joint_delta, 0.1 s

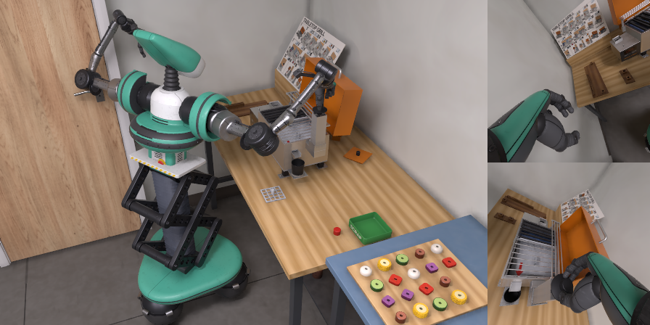R joints 87 113 -43 91 121 -95 -34, 310 -550 376, 0 0 -100, 91 42 1, 26, tips 15 26 124, 23 66 125, 6 67 125, -10 40 66, -21 39 59. L joints 137 99 -70 121 113 -104 11, 306 367 402, 0 0 -100, -94 34 0, 35, tips 15 -22 124, 24 -72 126, 6 -72 125, -10 -41 66, -22 -39 60. Torso joints 206. Base. Camera -1174 -1253 1265, 66 48 -58, 57 -82 -4

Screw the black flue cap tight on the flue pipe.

R499499502499499499501493t500502500i500495500m500495500r500500500l500500500 L500500500500500500500501t500501500i500500500m500500500r500500499l500500500 B500500500
